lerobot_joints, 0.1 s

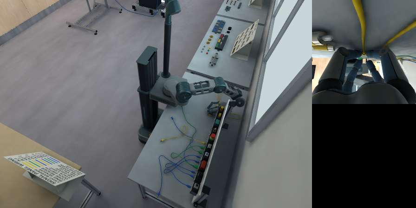R joints 36 -65 72 63 56 103 87, 430 12 27, -77 -21 -60, -23 -79 56, 25, tips 0 -22 157, 22 0 157, 0 23 157, -22 0 157. Torso joints 579. Base. Camera 394 -1026 1385, -25 54 -81, 91 41 -1
{"j1.pos": 36.5, "j2.pos": -64.6, "j3.pos": 71.8, "j4.pos": 63.4, "j5.pos": 56.3, "j6.pos": 102.7, "j7.pos": 87.2, "grip.pos": 16, "thumb_x.pos": 0.0, "thumb_y.pos": -21.7, "thumb_z.pos": 157.5, "index_x.pos": 21.5, "index_y.pos": 0.0, "index_z.pos": 157.1, "middle_x.pos": 0.0, "middle_y.pos": 22.7, "middle_z.pos": 157.1, "ring_x.pos": -21.9, "ring_y.pos": 0.0, "ring_z.pos": 157.3, "t1.pos": 579.2, "forward.pos": 0.0, "left.pos": 0.0, "turn_left.pos": 0.0}

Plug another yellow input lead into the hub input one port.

{"j1.pos": 36.1, "j2.pos": -64.1, "j3.pos": 72.4, "j4.pos": 62.9, "j5.pos": 56.1, "j6.pos": 102.5, "j7.pos": 87.3, "grip.pos": 12, "thumb_x.pos": 0.0, "thumb_y.pos": -19.9, "thumb_z.pos": 157.5, "index_x.pos": 20.2, "index_y.pos": 0.0, "index_z.pos": 157.2, "middle_x.pos": 0.0, "middle_y.pos": 18.8, "middle_z.pos": 157.1, "ring_x.pos": -17.7, "ring_y.pos": 0.0, "ring_z.pos": 157.3, "t1.pos": 579.1, "forward.pos": 0.1, "left.pos": 0.0, "turn_left.pos": 0.0}
